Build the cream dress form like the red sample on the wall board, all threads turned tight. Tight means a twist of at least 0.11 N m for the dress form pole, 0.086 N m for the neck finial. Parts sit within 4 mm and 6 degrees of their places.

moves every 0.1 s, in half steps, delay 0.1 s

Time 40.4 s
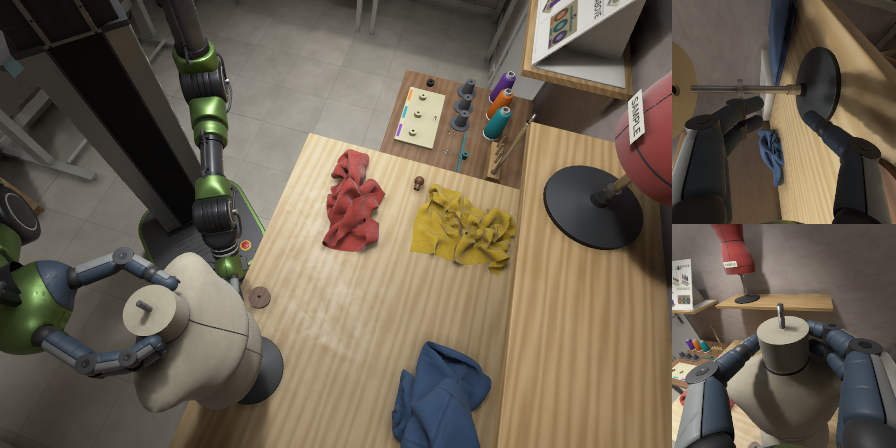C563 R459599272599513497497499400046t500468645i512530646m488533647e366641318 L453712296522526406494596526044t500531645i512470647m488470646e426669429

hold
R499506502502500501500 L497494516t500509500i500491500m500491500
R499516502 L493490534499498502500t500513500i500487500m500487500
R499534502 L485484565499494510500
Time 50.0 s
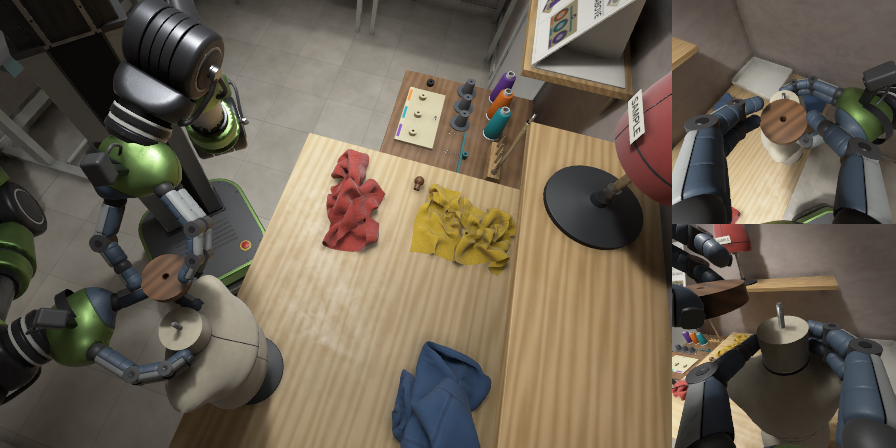C563 R459620272599513498498501400046t500468645i512530646m488533647e362647324 L456603284519556419402514486048t500534646i512470646m488467647e448644373

L513502443
L513506443
L509514459498500499500
L506524477
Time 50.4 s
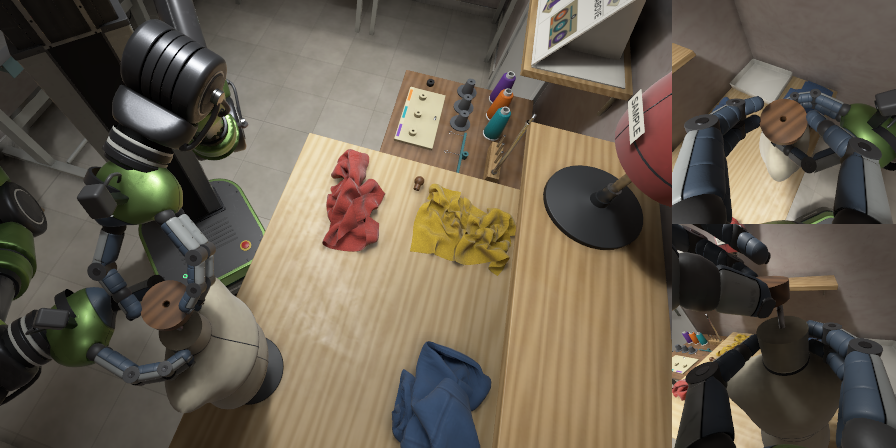C563 R459620272599513498498501400046t500468645i512530646m488533647e362647324 L458603276519556419402514486048t500534646i512470646m488467647e448641370

L503530492
L500534500
L499532502
L499526502
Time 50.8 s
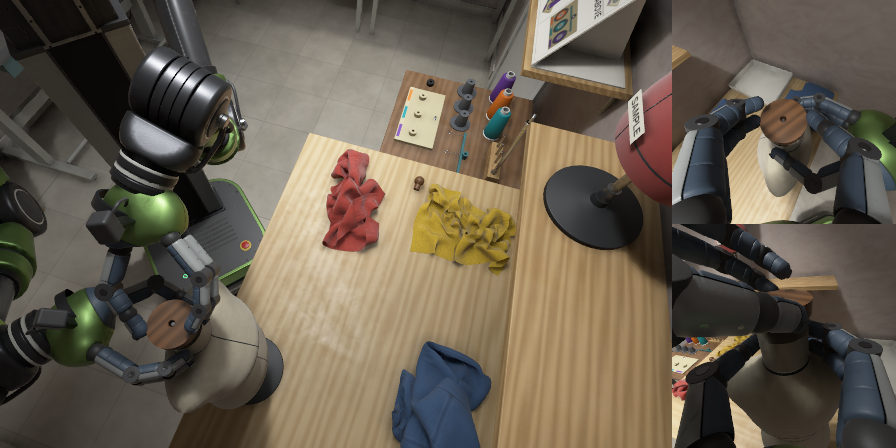C563 R459620272599513498498501400046t500468645i512530646m488533646e362647324 L459607273519555419402514486048t500534646i512470646m488467647e447642371

hold
hold
hold
L501500504
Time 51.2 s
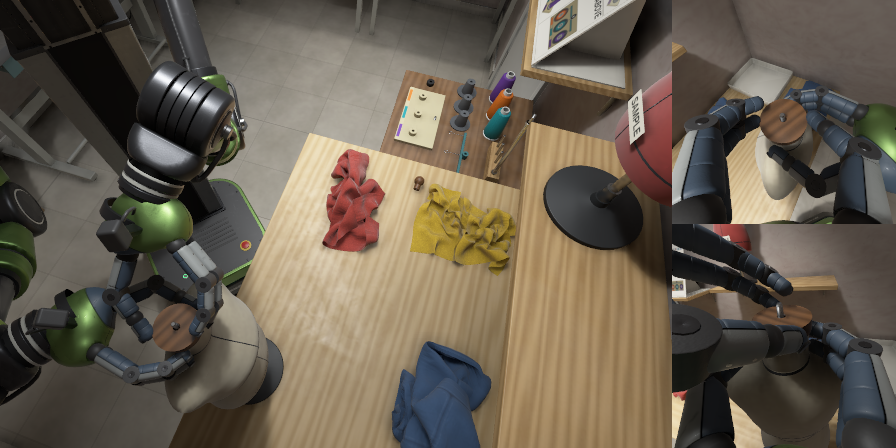C563 R459620272599513498498501400046t500468645i512530646m488533646e362647324 L458611273519555419402514486048t500534646i512470646m488467647e447644372

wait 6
Lt500499500m500501500
Lt500499500m500501500
Lt500502500i500498500m500498500
Lt500503500i500497500m500497500
Lt500505500i500495500m500496500
L501498504t500508500i500491500m500492500
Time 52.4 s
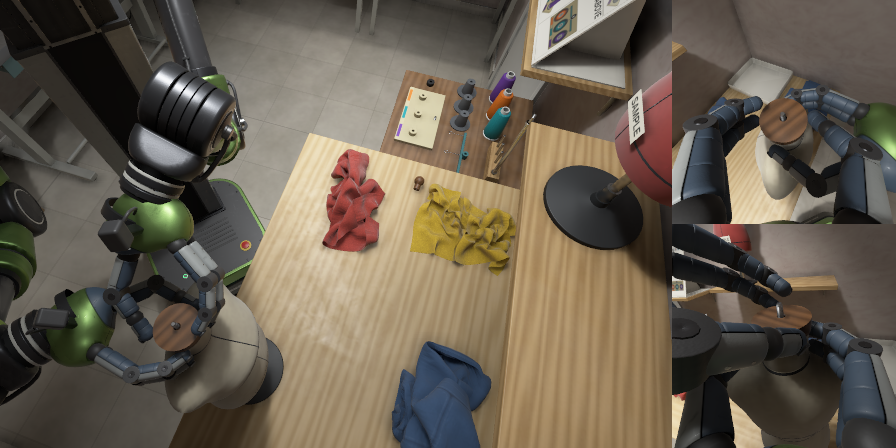C563 R459620272599513498498501400046t500468645i512530646m488533646e362647324 L459611273519555419402514486052t500536646i512468646m488465647e447644373

Lt500506500i500492500m500494500
hold
Li500497500
hold
L497494509
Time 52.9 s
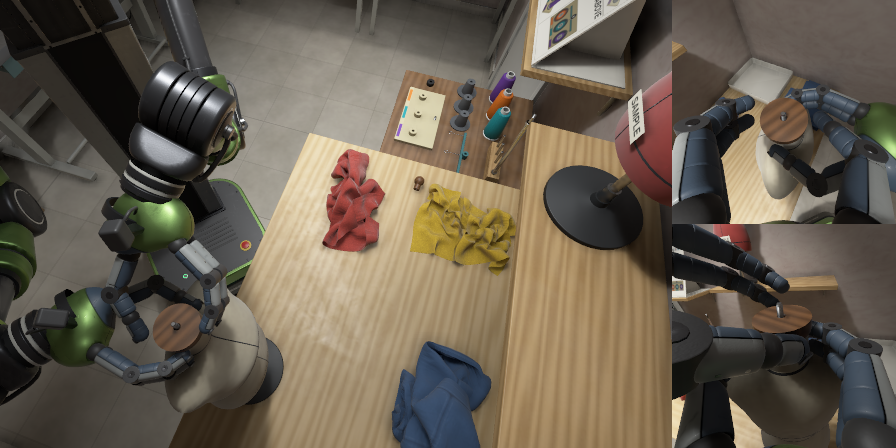C563 R459620272599513498498501400046t500468645i512530646m488533646e362647324 L459611273519555419402514486066t500542646i512460646m488459647e447644373

L495486522
L494474549497496501500t500492500i500505501m500508500
L498464582491490503500t500490500m500510500
L514470610489478509500t500495500i500505500m500505500
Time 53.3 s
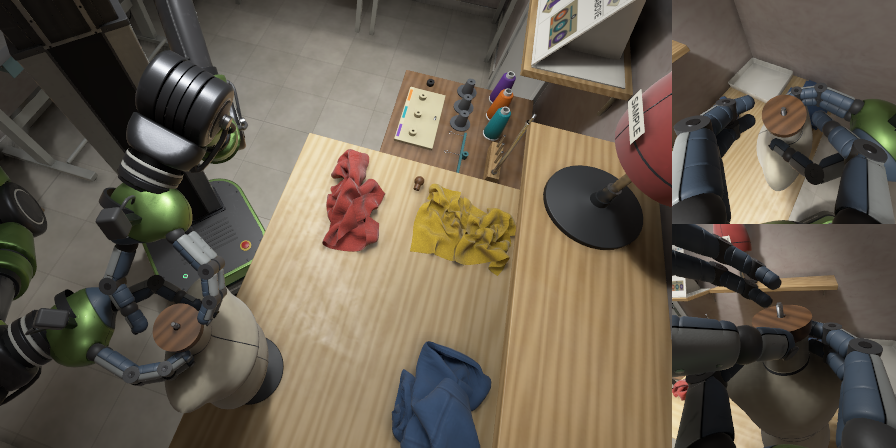C563 R459620272599513498498501400046t500468645i512530646m488533646e362647324 L458609276520555419402514485060t500538646i512461647m488462647e447645373

L539492629488466517500t500496500i500505500m500505500
L565520633492458525500t500499500i500501500m500501500
L585542631498452531500t500494499i500503499m500504499
L594556624501448534500t500499500i500503500m500501500
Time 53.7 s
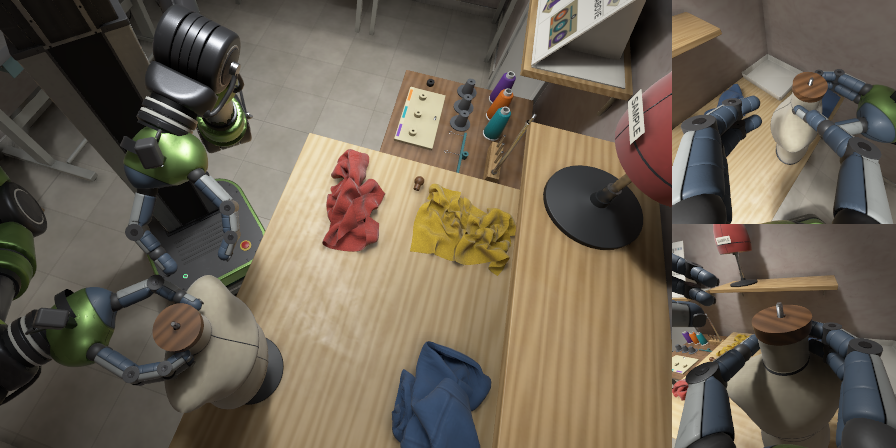C563 R459620272599513498498501400046t500468645i512530646m488533646e362647324 L464608295529552420405504469050t500533646i512466647m488468647e447652382

L598564619505446537500t500495499i500504499m500504499
L599568615506446540500t500501500i500502500m500500501
L598572612505446542500m500499500
L598574610505444542500m500499500
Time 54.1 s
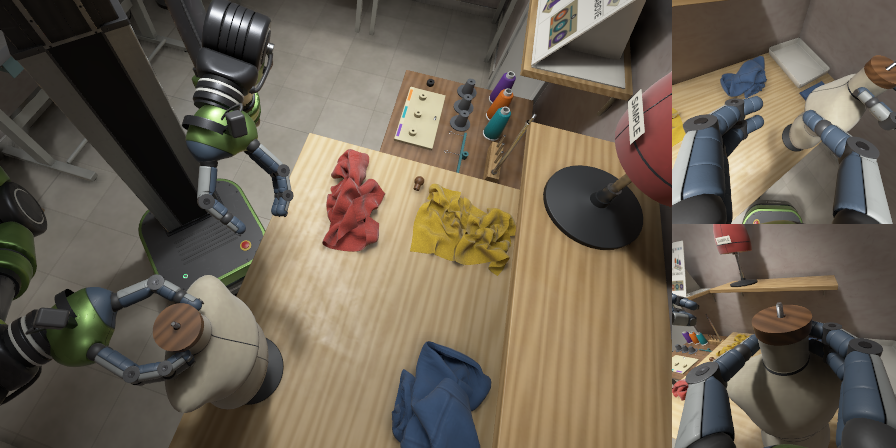C563 R459620272599513498498500400046t500468645i512530646m488533646e362647324 L480618313538561430418487444044t500530645i512469646m488470647e448659397

L597574608505444542500
L597576608505442542500
L596576605503442541500
L598578606503440541500
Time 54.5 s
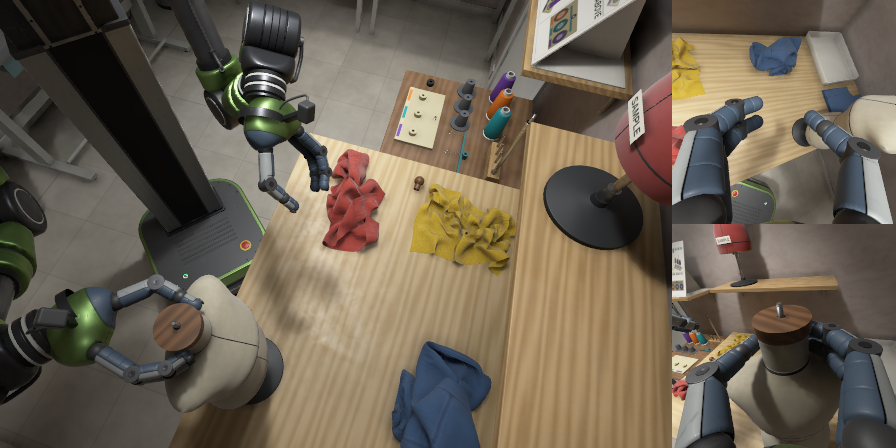C563 R459620272599513498498500400046t500468645i512530646m488533646e362647324 L495630329542571444442473423045t500532645i512469646m488469646e447664410

L598578606501440540500
L598578606501440540500
L596578605499440540500
Rt500521495m500478493 L596580605498440539500
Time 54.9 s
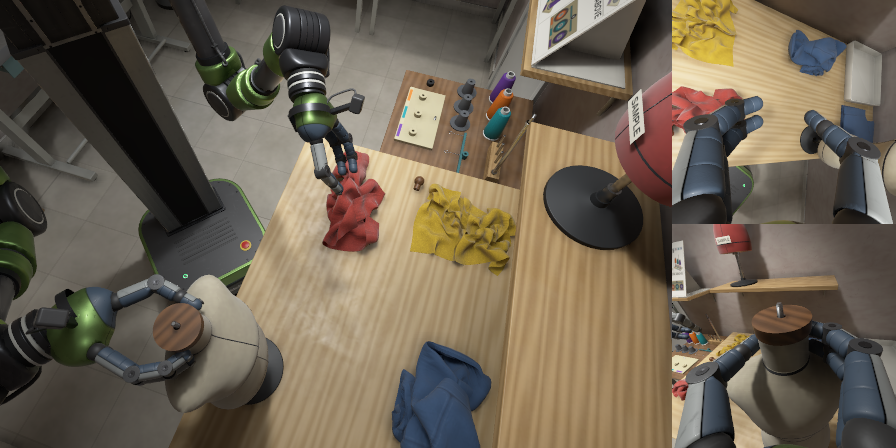C563 R459620272599513498498500400046t500468645i512530646m488533646e362647324 L510642345540581457476465410046t500532645i512469646m488469646e445666419

L596580604498440537500
L598580604496438537500
L598582604497438535500
L598584604495440534500
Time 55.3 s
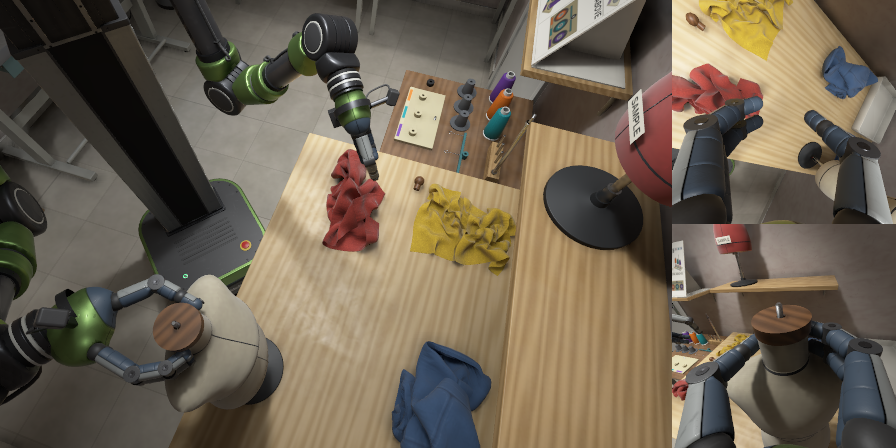C563 R459620272599513498498500400046t500468645i512529646m488532646e362647324 L525655361534588468513462408046t500532645i512469646m488469646e444667424

L598586606496440532500
L600586605496442532500
L600588605496442530500
L601590603496444530500
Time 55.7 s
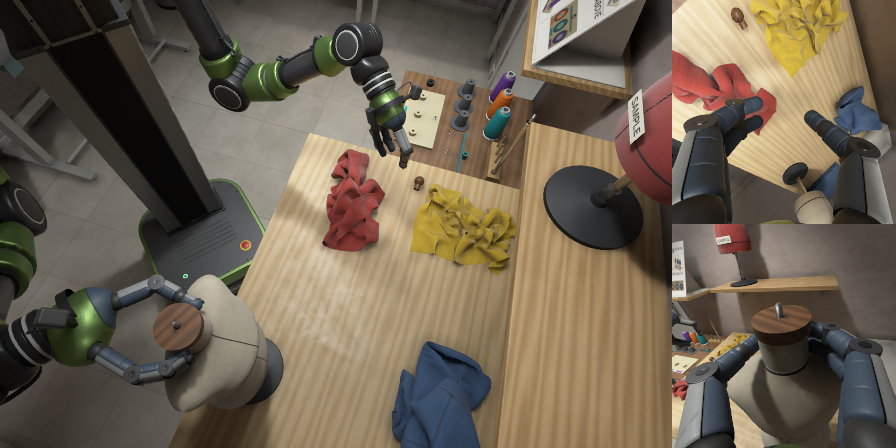C563 R459620272599513498498500400046t500467645i512529646m488532646e362647324 L540668376526593475547465419046t500532645i512469646m488469646e446667427

L599592602497444528500
L599596600496446530500
L599600596498448531500
L596608591499450534500
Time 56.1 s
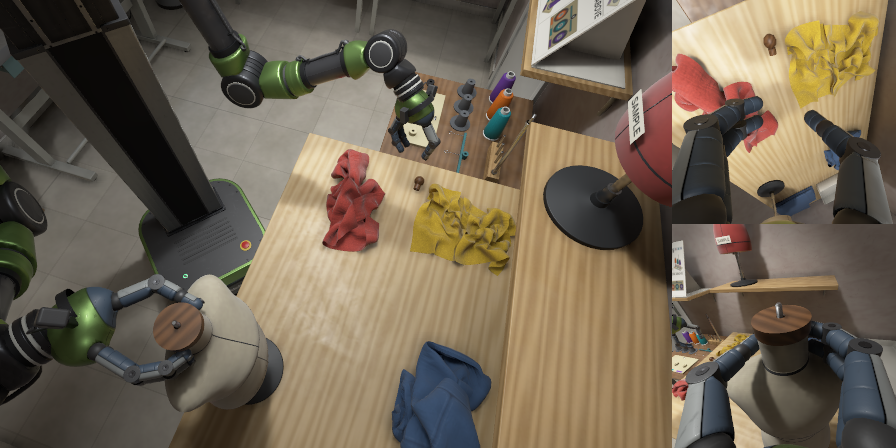C563 R459620272599513498498500400046t500467645i512529646m488532646e362647324 L555682392517596479573474437046t500532645i512469646m488469646e452665428

L593616581500454538500
L578624564502460539500
L554632539503470537500
L530622516501482528500
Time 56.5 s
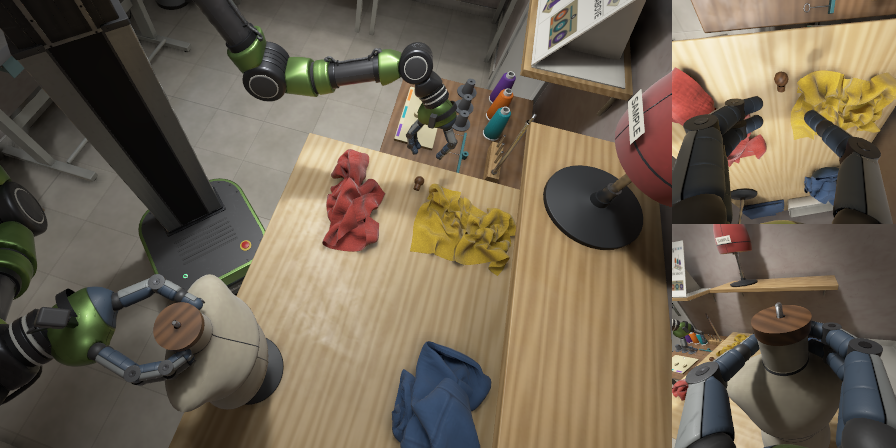C563 R459620272599513498498500400046t500467645i512529646m488532646e362647324 L569701404502598482589490456046t500532645i512469646m488469646e465661430

L511598499501490517500
L500564494
L496534494
hold
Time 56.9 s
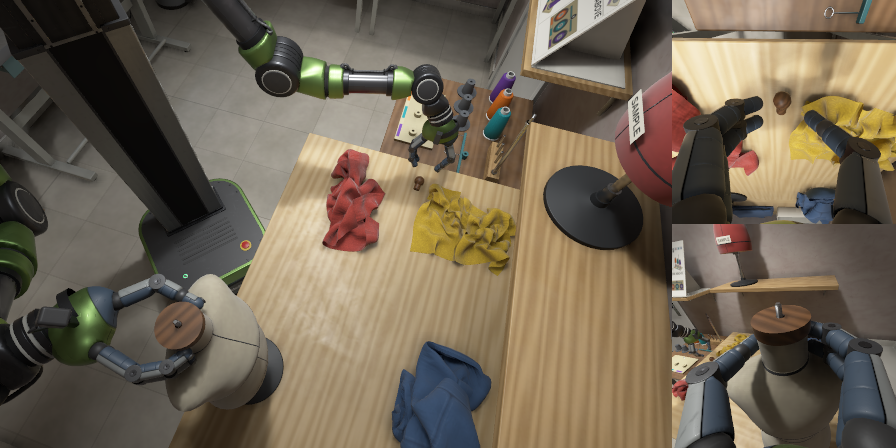C563 R459620272599513498498500400046t500467645i512529646m488532646e362647324 L571716404493598482592500462046t500532645i512469646m488469646e472657429

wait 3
L497498501
hold
hold
L496496499
hold
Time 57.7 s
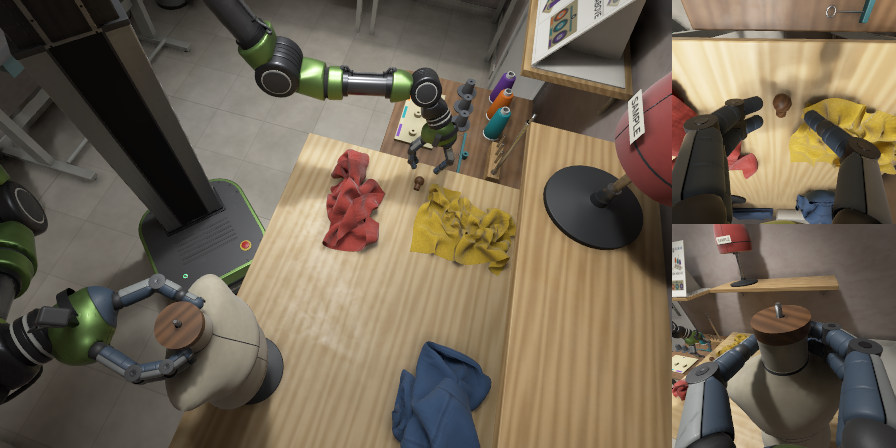C563 R459620272599513498498500400046t500467645i512529646m488532646e362647324 L571717404493598482593499462046t500532645i512469646m488469646e472657429

hold
hold
hold
L495506496t500498500i500501500m500501500
L494518492t500494499i500504500m500504500
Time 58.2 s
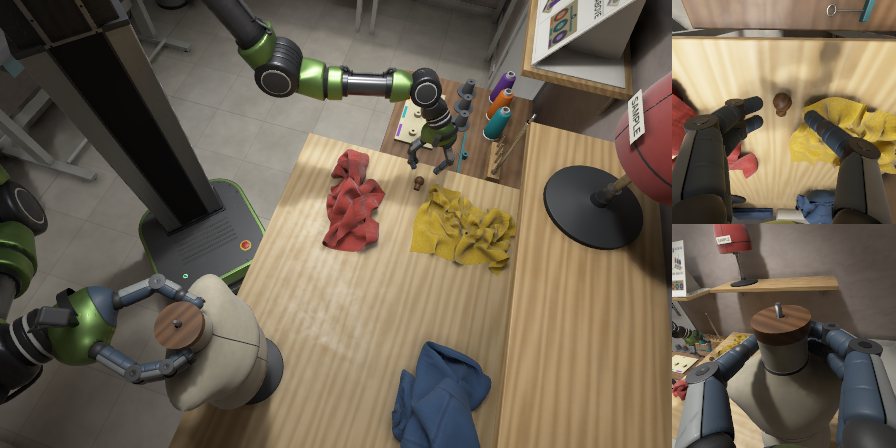C563 R459620272599513498498500400046t500467645i512529646m488532646e362647324 L571717404493598482593499462045t500532645i512469646m488469646e472657429

L490536486t500498500i500501500m500501500
L489550482502500501500t500494499i500505499m500505499
L489556482t500502500i500501500m500500501
L492552485m500499500
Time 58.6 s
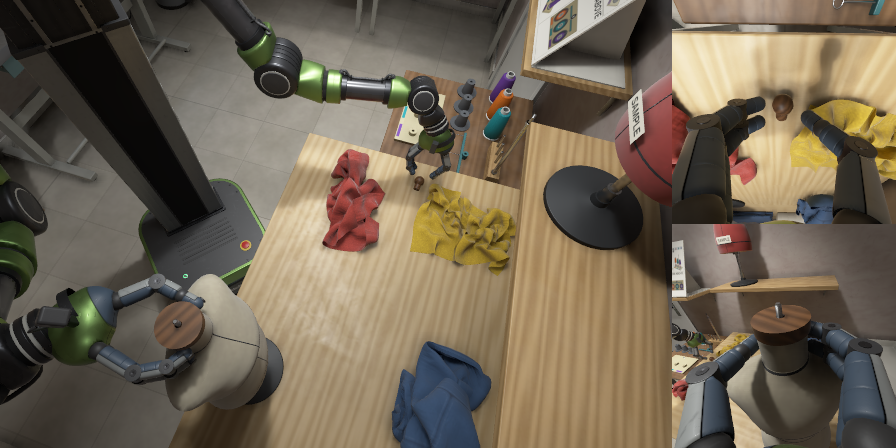C563 R459620272599513498498500400046t500467645i512529646m488532646e362647324 L570722402493598482593500462037t500527645i512473646m488473646e472657428

L495540490t500503501i500499501
L496526494m500499500
L497514497
L496506499
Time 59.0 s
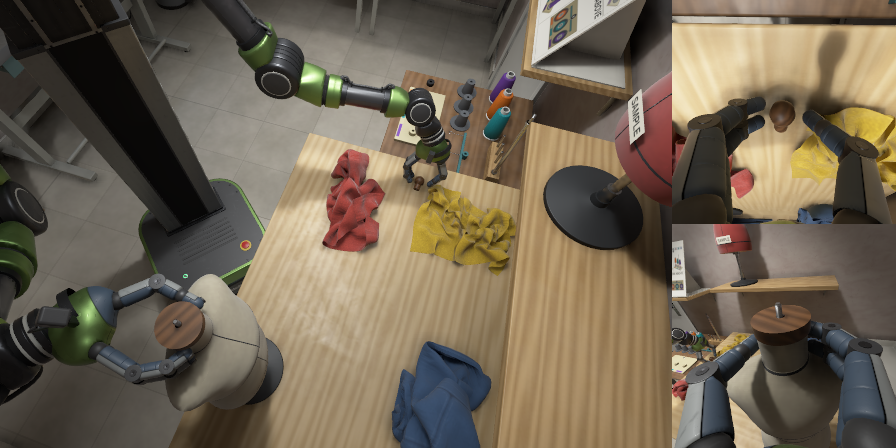C563 R459620272599513498498500400046t500467645i512529646m488532646e362647324 L570729400493598483593500462041t500530646i512472647m488471647e473656427

hold
Lt500495500i500505500m500504500
Lm500505500
Lt500494500i500506500m500505500
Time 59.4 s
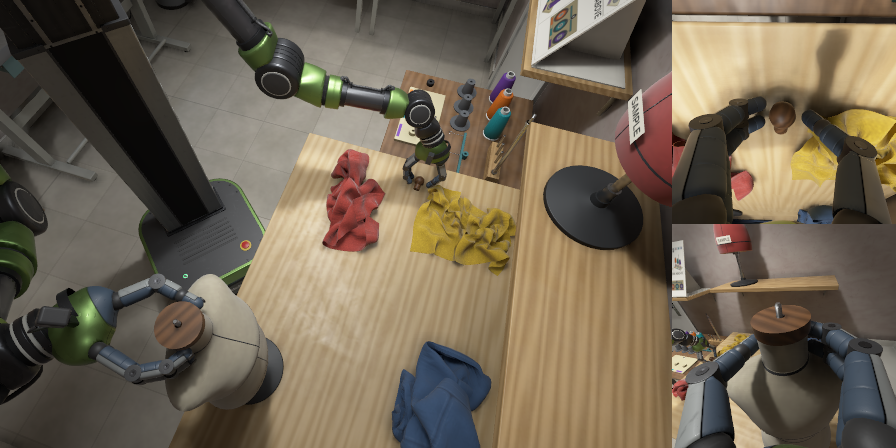C563 R459620272599513498498500400046t500467645i512529646m488532646e362647324 L569729400493598483593500462037t500527646i512474647m488473647e473656427

Lt500494500i500506500m500505500
Lt500495500i500506500m500505500
Lt500494500i500506500m500505500
Lt500497500i500502500m500505500
